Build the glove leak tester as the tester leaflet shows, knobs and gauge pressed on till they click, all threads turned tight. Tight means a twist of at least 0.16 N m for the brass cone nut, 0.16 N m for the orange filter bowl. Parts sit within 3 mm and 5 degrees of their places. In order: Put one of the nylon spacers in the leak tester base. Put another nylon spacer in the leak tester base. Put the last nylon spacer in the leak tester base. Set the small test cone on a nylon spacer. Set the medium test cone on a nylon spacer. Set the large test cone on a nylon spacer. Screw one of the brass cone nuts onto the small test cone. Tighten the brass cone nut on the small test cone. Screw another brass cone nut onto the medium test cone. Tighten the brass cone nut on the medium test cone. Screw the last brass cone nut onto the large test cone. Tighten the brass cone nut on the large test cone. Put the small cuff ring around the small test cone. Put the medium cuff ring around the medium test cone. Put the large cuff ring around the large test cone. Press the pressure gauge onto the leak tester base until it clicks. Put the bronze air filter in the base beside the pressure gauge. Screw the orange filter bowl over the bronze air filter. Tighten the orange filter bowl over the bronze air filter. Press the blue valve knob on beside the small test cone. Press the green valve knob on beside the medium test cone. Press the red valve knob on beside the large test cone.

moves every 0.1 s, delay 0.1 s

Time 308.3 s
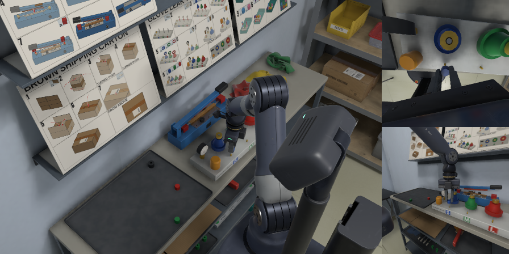C545 R545795511500600500534500594020e557674456

hold
R499500499
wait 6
R500506500
R501511500
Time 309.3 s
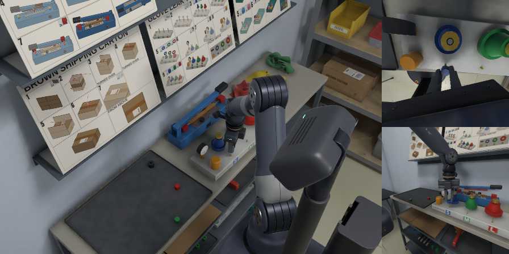C545 R544795511500600500534500594020e557674455

R501512499500499500500
R501509499
R500508499
R500508499
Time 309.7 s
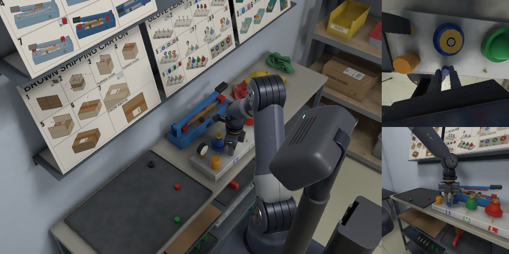C545 R545800511500600500533500594020e556676459

R500509499
R500509500
R500509500
R500512500
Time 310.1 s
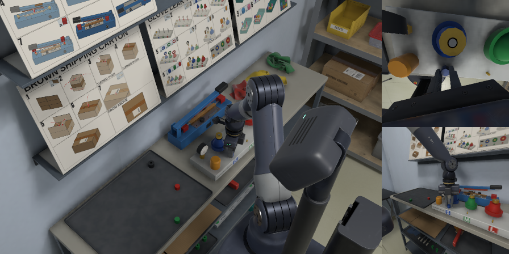C545 R545803511500600500533500594020e556678461

R500512499
hold
R501506499
R501501499
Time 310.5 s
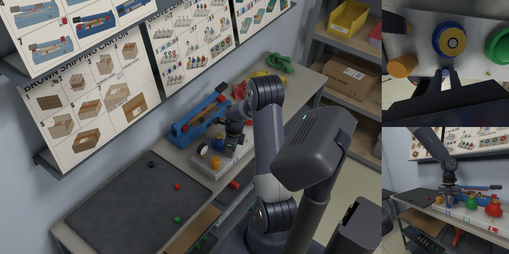C545 R545803511500600501533499594020e556678461

R501498499
R501495499
hold
hold
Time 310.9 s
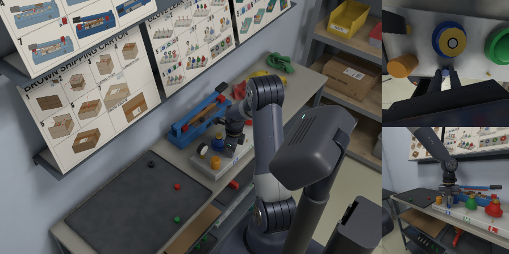C545 R545803511500600500533500594020e556678461

hold
R500495499500500500513
hold
hold
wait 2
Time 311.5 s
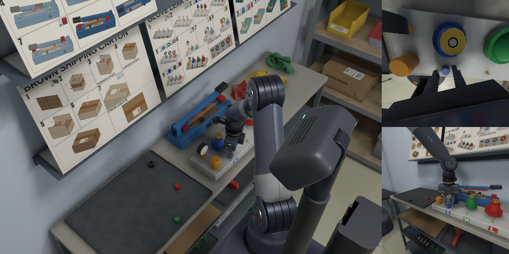C545 R545802511500600501533499594033e556677460

hold
R501493499
R501487496500501500500
R501488486500502500500
R500494475500503500500
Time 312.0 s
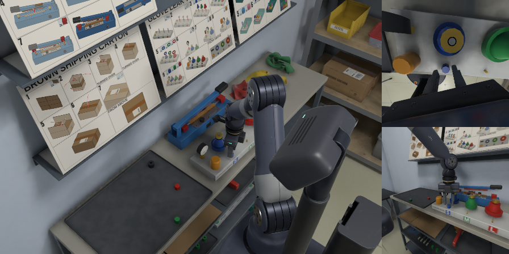C545 R545799510500600500534500594033e557676458

R497498463500505500500
R493500456500506500503
R484501455500507500500
R476502459499507500500
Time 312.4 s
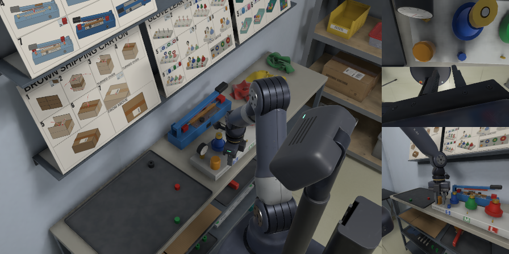C545 R544798498500600501539499592033e556670449

R469502462499507500500
R466502464500508500500
R465503465500508501500
R465503466499507501500
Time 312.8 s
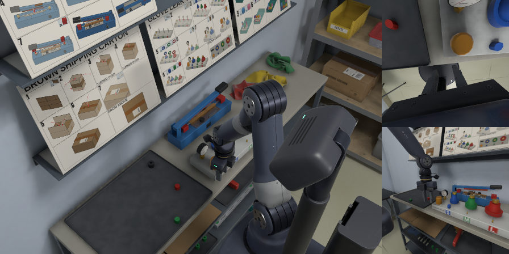C545 R531799478501600501551499586036e551668440

R464503466499508501500
R465503466500508500500
R465503465500508500500
R464503465499508501500
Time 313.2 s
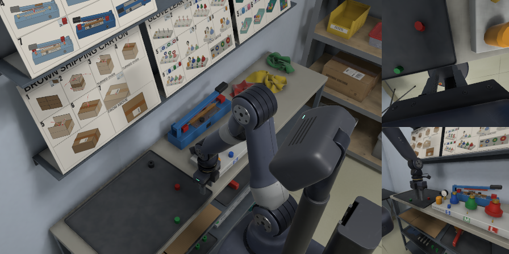C545 R517800465500600500559499581036e543668434

R464503466499508501500
R465503466500507501500
R467502468500507501500
R471502473499506501500
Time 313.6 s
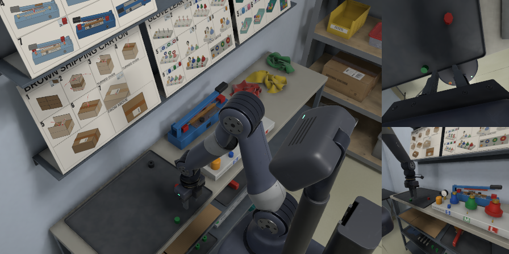C545 R500802448500600501569499572036e535669428

R478502480499504500500
R486501488499503500500
R494500494
hold
